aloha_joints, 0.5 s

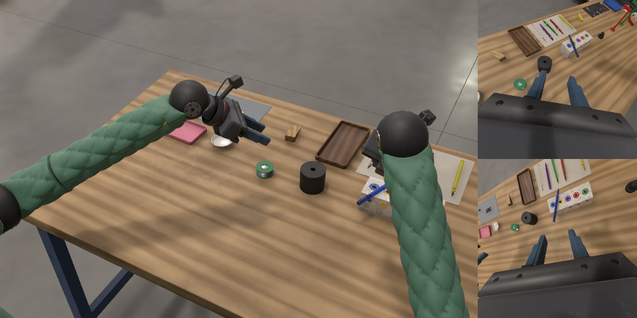R joints 33 42 -11 113 -135 99 41, 805 -412 298, 54 7 -84, -21 -95 -22, 42. L joints 54 20 -51 96 -122 62 -2, 887 -107 257, 41 -67 -62, -85 -53 0, 42. Torso joints 794. Camera -97 -433 1077, 70 28 -66, 34 -94 -4
[0.947, 0.354, -0.889, 1.667, -2.138, 1.080, -0.040, 0.38, 0.582, 0.725, -0.185, 1.974, -2.352, 1.725, 0.714, 0.38, 0.794]

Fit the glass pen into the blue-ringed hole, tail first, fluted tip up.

[0.947, 0.354, -0.890, 1.669, -2.139, 1.080, -0.038, 0.38, 0.827, 0.736, -0.503, 1.655, -2.189, 1.801, 0.883, 0.38, 0.795]
